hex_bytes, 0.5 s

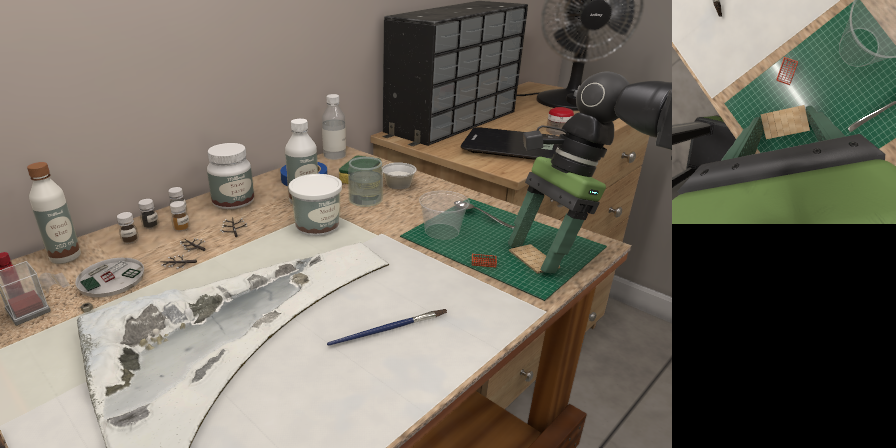R 307 464 752, -30 95 -10, -33 0 94, 74. Camera 482, -1 47 88, 100 3 0

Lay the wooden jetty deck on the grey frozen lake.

8857FB666800800800603
